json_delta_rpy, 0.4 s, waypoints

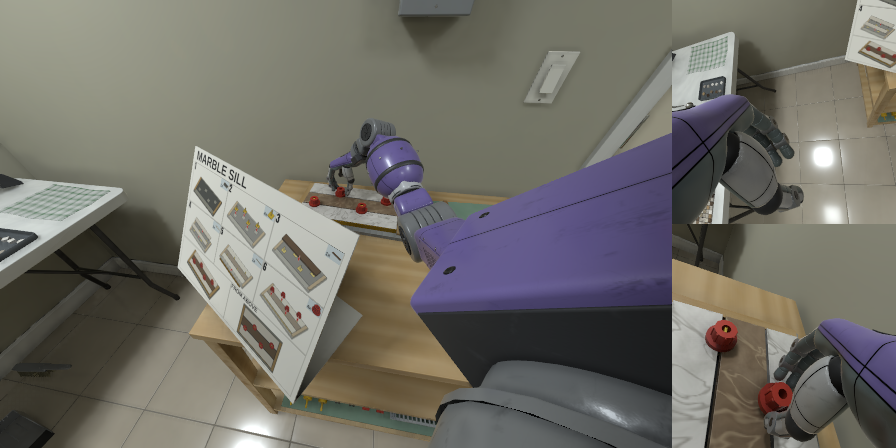R 561 -550 53, -1 -1 -100, 100 2 -1, 34, tips 15 22 124, 24 72 125, 6 71 125, -10 40 64. L 558 292 435, -37 20 -91, -79 44 42, 30, tips 15 -24 125, 23 -69 125, 6 -69 125, -10 -40 66. Base. Head -49 41. Camera 154 -63 459, 50 -56 -66, -75 -66 0

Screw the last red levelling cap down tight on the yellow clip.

{"right": {"position": {"x": 0.2, "y": 0.2, "z": 1.0}, "rotation": {"roll": 0.4, "pitch": -0.7, "yaw": 22.5}, "thumb": {"thumb_x": -0.7, "thumb_y": 0.3, "thumb_z": 0.0}, "index": {"index_x": -0.1, "index_y": -0.9, "index_z": 0.0}, "middle": {"middle_x": 0.0, "middle_y": -0.4, "middle_z": -0.1}, "ring": {"ring_x": 0.0, "ring_y": 0.0, "ring_z": 0.3}}, "left": {"position": {"x": 0.2, "y": 0.0, "z": -0.6}, "rotation": {"roll": 0.1, "pitch": 0.3, "yaw": -0.1}, "grip": 0.32, "thumb": {"thumb_x": 0.3, "thumb_y": 0.2, "thumb_z": 0.1}, "middle": {"middle_x": 0.0, "middle_y": -0.2, "middle_z": 0.6}, "ring": {"ring_x": 0.0, "ring_y": 0.0, "ring_z": 0.1}}, "head": {"pan": 0.2, "tilt": 0.0}}
